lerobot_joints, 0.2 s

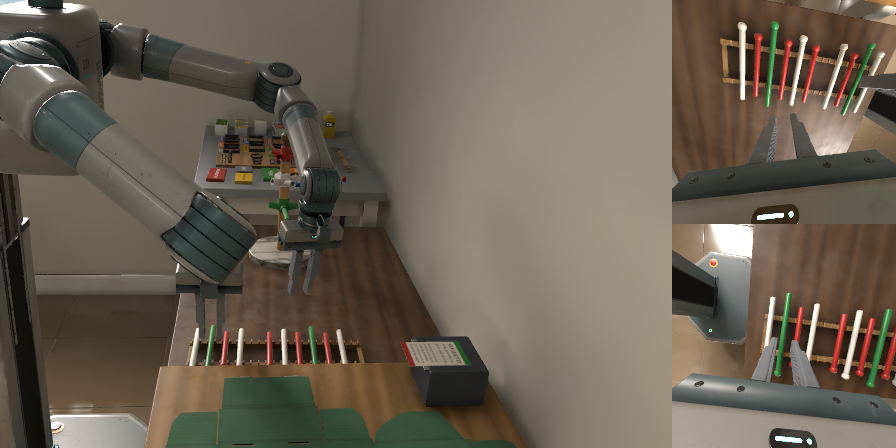R joints 68 40 -115 129 48 -63 10, 368 -136 73, 0 18 -98, 100 -2 0, 25. L joints 83 0 -113 78 92 -75 5, 557 -54 133, -10 14 -99, -96 -28 6, 25. Torso joints 799. Base. Camera 439 -1296 803, 14 92 -38, 99 -12 8
{"right_j1.pos": 67.6, "right_j2.pos": 40.5, "right_j3.pos": -114.9, "right_j4.pos": 128.7, "right_j5.pos": 48.3, "right_j6.pos": -62.8, "right_j7.pos": 10.2, "right_grip.pos": 19, "left_j1.pos": 82.8, "left_j2.pos": 0.0, "left_j3.pos": -113.0, "left_j4.pos": 78.1, "left_j5.pos": 91.8, "left_j6.pos": -74.7, "left_j7.pos": 4.6, "left_grip.pos": 19, "t1.pos": 799.1, "forward.pos": 0.0, "left.pos": 0.0, "turn_left.pos": 0.0}

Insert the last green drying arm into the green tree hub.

{"right_j1.pos": 67.6, "right_j2.pos": 40.3, "right_j3.pos": -114.9, "right_j4.pos": 128.6, "right_j5.pos": 48.3, "right_j6.pos": -62.9, "right_j7.pos": 10.3, "right_grip.pos": 19, "left_j1.pos": 81.2, "left_j2.pos": -9.6, "left_j3.pos": -114.6, "left_j4.pos": 65.9, "left_j5.pos": 89.7, "left_j6.pos": -75.0, "left_j7.pos": -9.8, "left_grip.pos": 19, "t1.pos": 799.1, "forward.pos": 0.0, "left.pos": 0.0, "turn_left.pos": 0.0}
